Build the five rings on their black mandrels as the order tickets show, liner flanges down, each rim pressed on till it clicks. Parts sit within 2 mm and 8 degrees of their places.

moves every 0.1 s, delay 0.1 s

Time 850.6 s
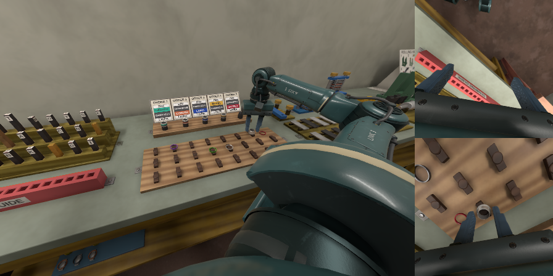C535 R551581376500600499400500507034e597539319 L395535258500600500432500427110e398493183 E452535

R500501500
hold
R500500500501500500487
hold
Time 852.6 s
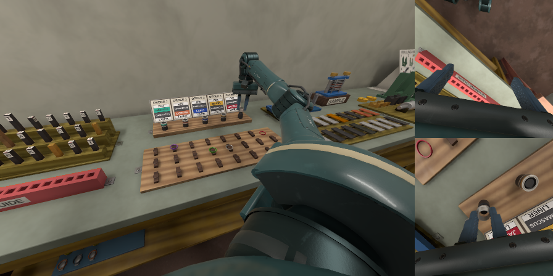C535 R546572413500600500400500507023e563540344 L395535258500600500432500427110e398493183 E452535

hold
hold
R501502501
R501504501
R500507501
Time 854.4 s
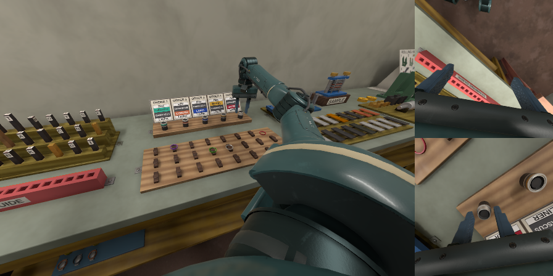C535 R546575413501600500400501507038e564541343 L395535258500600500432500427110e398493183 E452535

R510487480
R518491469
R522495460
R523500456
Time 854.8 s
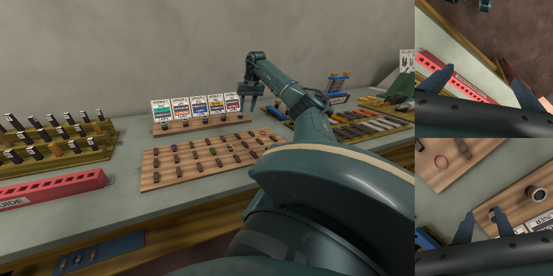C535 R551570403501600500400501507038e574541339 L395535258500600500432500427110e398493183 E452535

R523504456
R523508456e541497462
R522512459e534499463
R515515471
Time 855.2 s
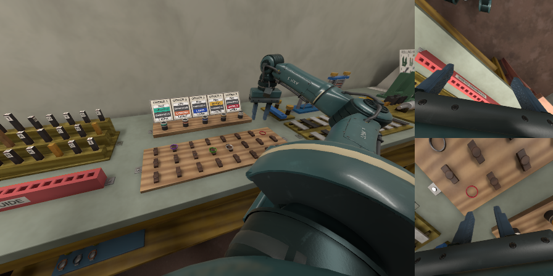C535 R561572384501600501400501507038e593539323 L395535258500600500432500427110e398493183 E452535

R508515483
R503510493
R501504498
hold
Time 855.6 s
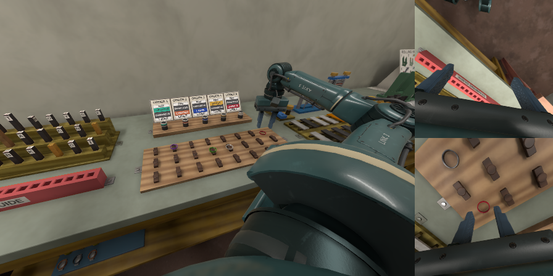C535 R564577378500600500400500507038e600539314 L395535258500600500432500427110e398493183 E452535

hold
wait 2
R501506501
R501512501
R501514501
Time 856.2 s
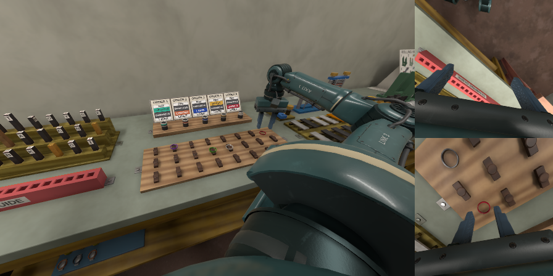C535 R565579378500600500400500507038e600539314 L395535258500600500432500427110e398493183 E452535

R500512500
R500510500
R500508500
R499505500
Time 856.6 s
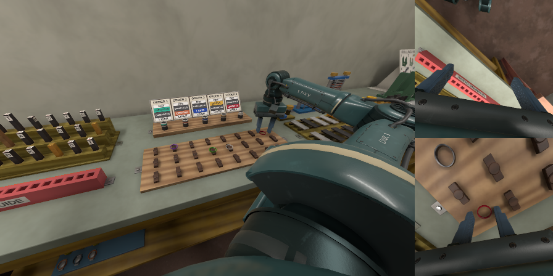C535 R565584378500600500400500507038e601538313 L395535258500600500432500427110e398493183 E452535

hold
R500501500
R500500500500500500487
hold
hold
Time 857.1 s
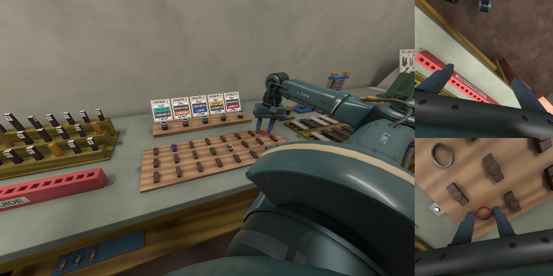C535 R564585378500600500400500507038e601538313 L395535258500600500432500427110e398493183 E452535

hold
R500499500
R500494500
R500487501
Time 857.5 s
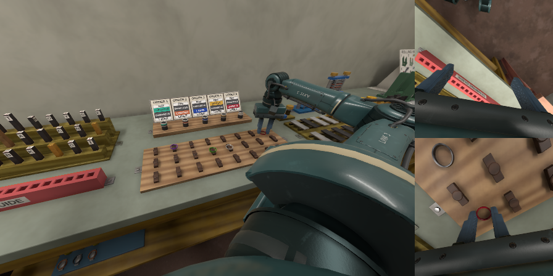C535 R564585378500600500400500507027e601538313 L395535258500600500432500427110e398493183 E452535

R498478505
R494472511
R487472523
R481475536
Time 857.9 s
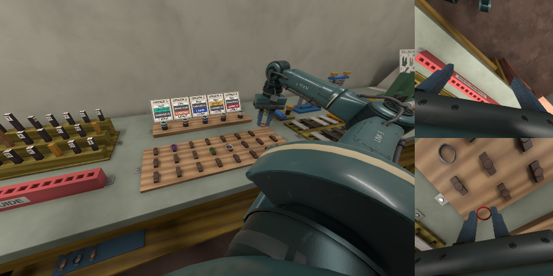C535 R563576380500600500400500507027e599538317 L395535258500600500432500427110e398493183 E452535

R477483544
R475492546
R475500547
R476505545e447498530
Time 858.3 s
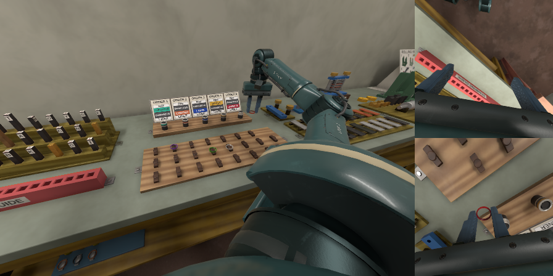C535 R553568400500600499400500507027e582540334 L395535258500600500432500427110e398493183 E452535

R481510535e459494520
R488512522e475497511
R496508511
hold
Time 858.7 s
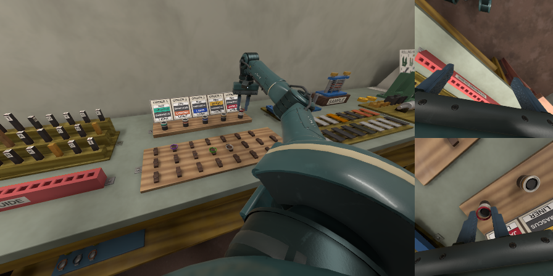C535 R546572413500600499400500507027e564539344 L395535258500600500432500427110e398493183 E452535

hold
hold
R500501500
hold
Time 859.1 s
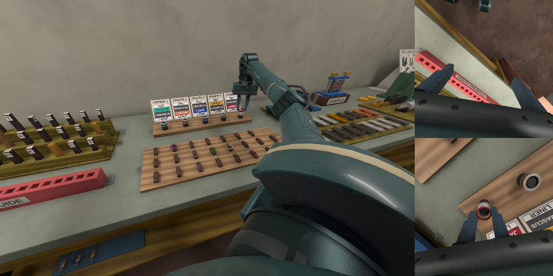C535 R546573413501600500400501507027e563539344 L395535258500600500432500427110e398493183 E452535

R500503501
R500505501
R500507500
R500507500
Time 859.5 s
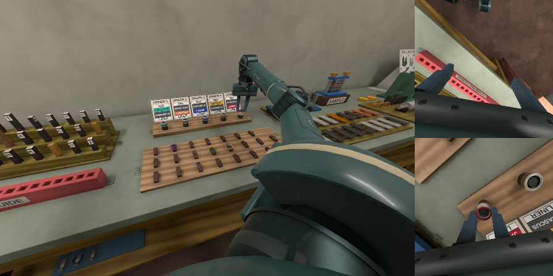C535 R546574414501600500400501507027e563540344 L395535258500600500432500427110e398493183 E452535

R500507500
R500506500
R500505500
R500502500500500501511
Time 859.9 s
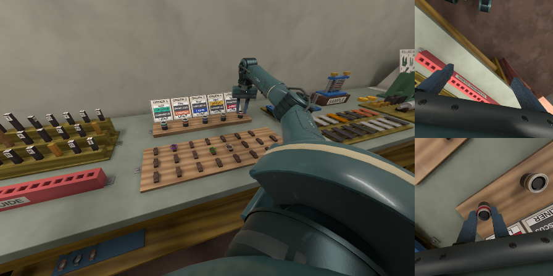C535 R546577414501600500400501507027e564541343 L395535258500600500432500427110e398493183 E452535

R500501500
R500500500500500500500
R500500500
hold
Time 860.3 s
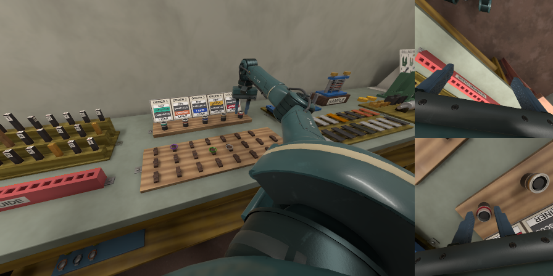C535 R546577414500600500400500507038e565541343 L395535258500600500432500427110e398493183 E452535

hold
R500492500
R501485498
R505484487
R511487475
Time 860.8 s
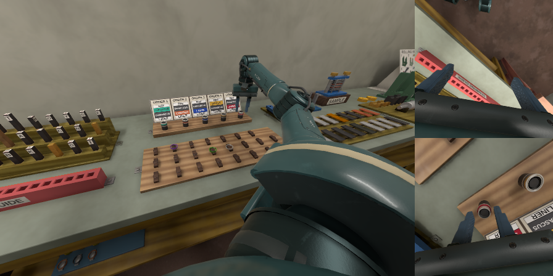C535 R546573413500600500400500507038e564540343 L395535258500600500432500427110e398493183 E452535

R517491463
R519495455
R520498451
R521499450
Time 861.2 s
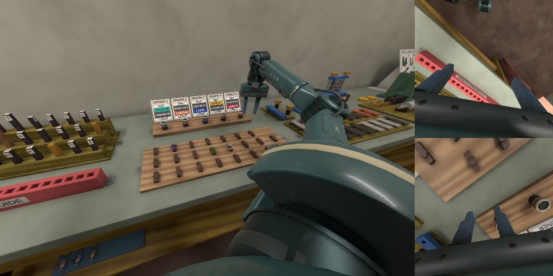C535 R552570399500600501400500507038e581541334 L395535258500600500432500427110e398493183 E452535

R520501451
R520502450
R520504450
R520506451e528483451
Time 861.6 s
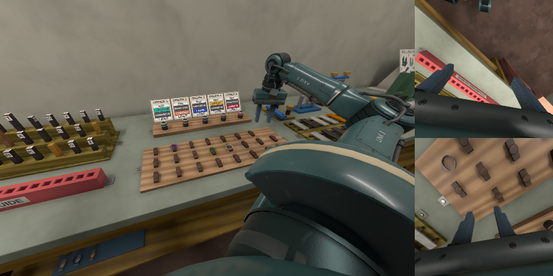C535 R562570375500600501400500507038e598537317 L395535258500600500432500427110e398493183 E452535

R520509452499500500500e525482447
R519510455e519489451
R513513466e513500463
R508513479e507501477
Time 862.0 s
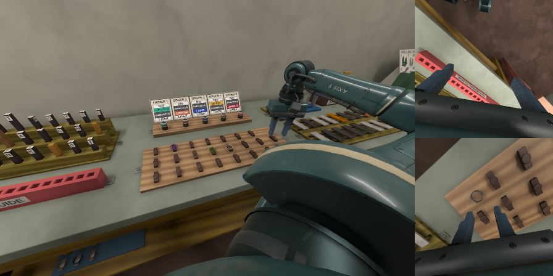C535 R569574358500600500400500507038e609532296 L395535258500600500432500427110e398493183 E452535

R504509491
hold
hold
hold
R501506500
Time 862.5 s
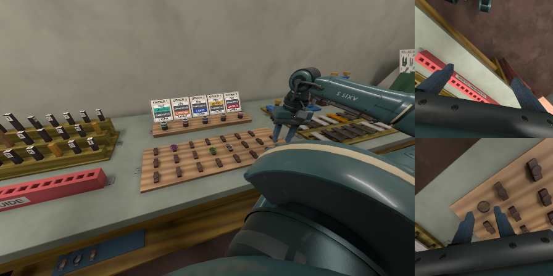C535 R571578352500600500400500507038e611532289 L395535258500600500432500427110e398493183 E452535

R501512500
R501514500
R500512500
R500510500
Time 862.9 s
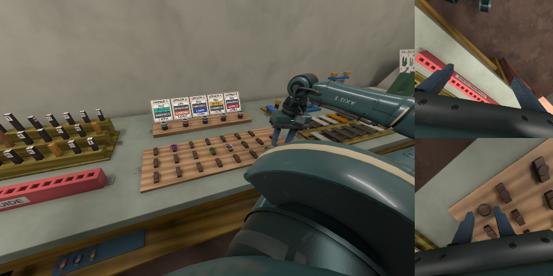C535 R571582352500600500400500507038e611533289 L395535258500600500432500427110e398493183 E452535

R500508500
R500505500
hold
hold
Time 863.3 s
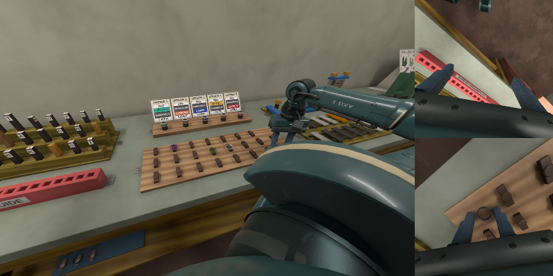C535 R571585352500600500400500507038e611533289 L395535258500600500432500427110e398493183 E452535

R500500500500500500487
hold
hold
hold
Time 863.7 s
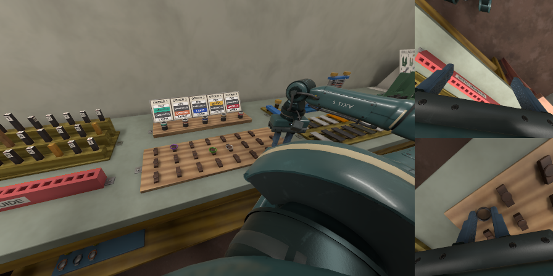C535 R571585352500600500400500507027e611533289 L395535258500600500432500427110e398493183 E452535

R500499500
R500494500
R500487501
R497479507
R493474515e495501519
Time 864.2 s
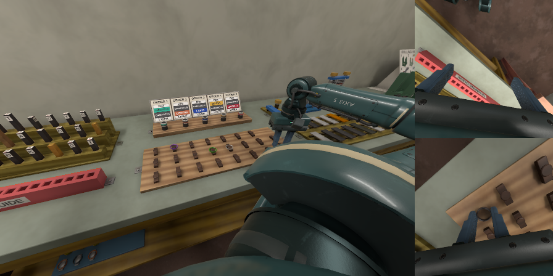C535 R571582352500600500400500507027e611532289 L395535258500600500432500427110e398493183 E452535

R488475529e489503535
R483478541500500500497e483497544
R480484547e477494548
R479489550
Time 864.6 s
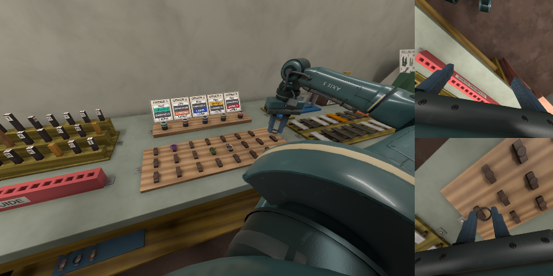C535 R566572364500600499400500507028e606532302 L395535258500600500432500427110e398493183 E452535

R479493550
R479496551
R479500552
R479502552
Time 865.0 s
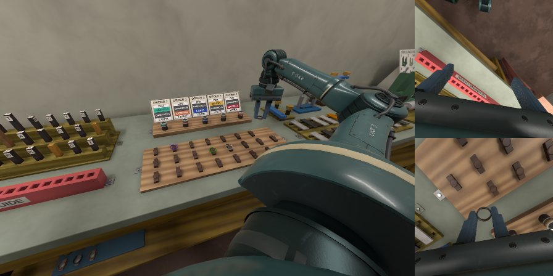C535 R559568382500600499400500507027e593536324 L395535258500600500432500427110e398493183 E452535

R478504552501500500500
R480507548e444507533 Le500500501
R484509537
R490509526
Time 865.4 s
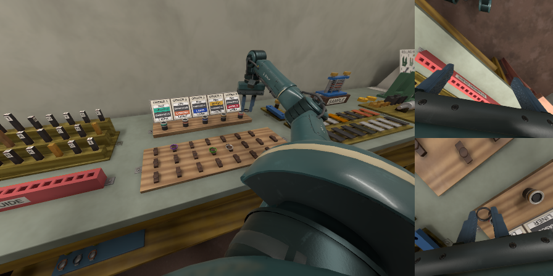C535 R549570406499600498400499507027e570544341 L395535258500600500432500427110e398493183 E452535

R496506514
hold
hold
hold
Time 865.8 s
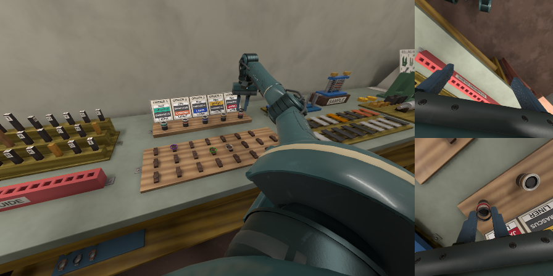C535 R546573413500600500400500507027e561543345 L395535258500600500432500427110e398493183 E452535

hold
hold
R500503500
R500506500
R501508500
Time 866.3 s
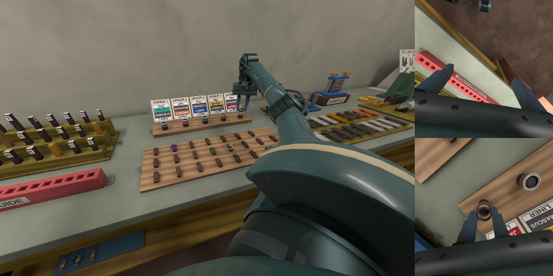C535 R546573413500600500400500507027e562543344 L395535258500600500432500427110e398493183 E452535

R501508500
R500506500
R500504500500500500511
hold
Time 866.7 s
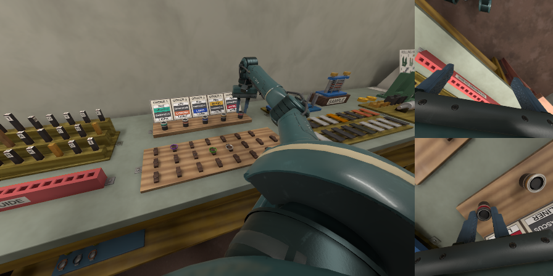C535 R546576413500600500400500507027e563544344 L395535258500600500432500427110e398493183 E452535

hold
hold
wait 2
R500494500
R499488498
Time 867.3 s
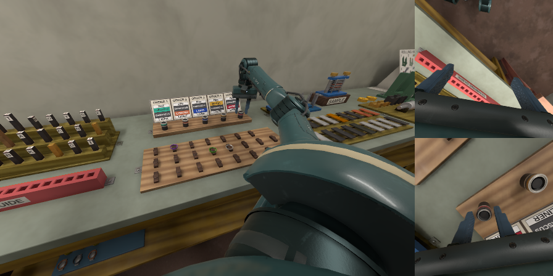C535 R546577413500600500400500507038e563544344 L395535258500600500432500427110e398493183 E452535

R496487489
R492489477
R488491464
R484494455
